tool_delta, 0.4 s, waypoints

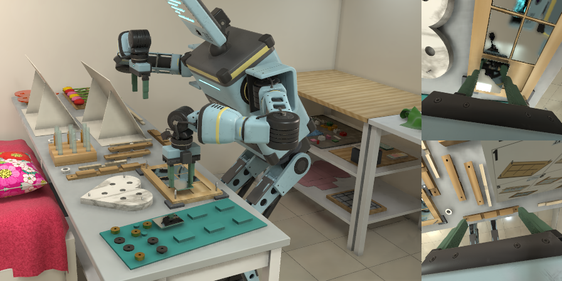R -263 514 1963, 0 100 0, -46 0 89, 110. L -74 680 1492, 0 100 -1, 89 0 45, 55. Base. Camera 727, 1 34 94, 100 -3 0

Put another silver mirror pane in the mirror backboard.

R500500500 L500500514500501500490 B500500500
